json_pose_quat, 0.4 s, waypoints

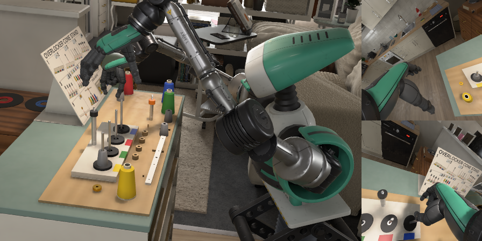R 576 -320 1038, 9 12 -99, 81 -59 0, 21, tips 16 22 124, 15 72 126, 7 44 74, -10 40 66, -21 39 59. L 584 120 1252, 0 0 -100, -100 0 0, 96, tips 15 12 123, 21 -106 124, 4 -106 125, -13 -107 122, -28 -104 102. Base. Camera 602 1126 1627, -17 -89 -43, -99 15 8
{"right": {"position": [0.576, -0.320, 1.038], "rotation": [0.034, -0.888, -0.453, -0.067], "gripper": 0.021, "thumb": [0.016, 0.022, 0.124], "index": [0.015, 0.072, 0.126], "middle": [0.007, 0.044, 0.074], "ring": [-0.010, 0.040, 0.066], "little": [-0.021, 0.039, 0.059]}, "left": {"position": [0.584, 0.120, 1.252], "rotation": [0.000, -0.707, 0.707, -0.002], "gripper": 0.096, "thumb": [0.015, 0.012, 0.123], "index": [0.021, -0.106, 0.124], "middle": [0.004, -0.106, 0.125], "ring": [-0.013, -0.107, 0.122], "little": [-0.028, -0.104, 0.102]}, "base": [0.000, 0.000, 0.000]}

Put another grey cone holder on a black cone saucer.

{"right": {"position": [0.557, -0.470, 1.002], "rotation": [0.022, -0.946, -0.315, -0.071], "gripper": 0.020}, "left": {"position": [0.584, 0.121, 1.251], "rotation": [0.000, -0.707, 0.707, -0.001]}}
